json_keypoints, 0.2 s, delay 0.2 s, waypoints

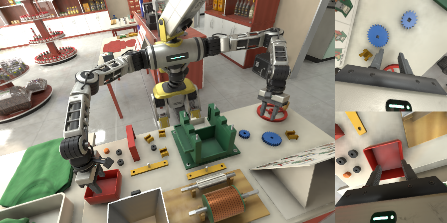R 553 -440 91, 0 0 -100, 100 -10 0, 55. L 431 345 99, 15 -9 -98, -94 -33 -12, 40. Base. Camera 923 -193 661, -77 10 -63, 21 97 -11
{"right": {"points": [552.2, -440.0, 211.1, 515.4, -436.2, 90.9, 589.8, -443.5, 91.2]}, "left": {"points": [412.3, 355.3, 217.2, 402.6, 334.8, 95.5, 459.0, 354.6, 102.6]}, "base": [0.0, 0.0, 0.000]}

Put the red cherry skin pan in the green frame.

{"right": {"points": [551.8, -439.3, 210.9, 514.7, -435.3, 90.9, 589.1, -442.7, 90.9]}, "left": {"points": [420.9, 383.2, 201.8, 418.0, 355.1, 81.3, 466.2, 390.8, 86.9]}}
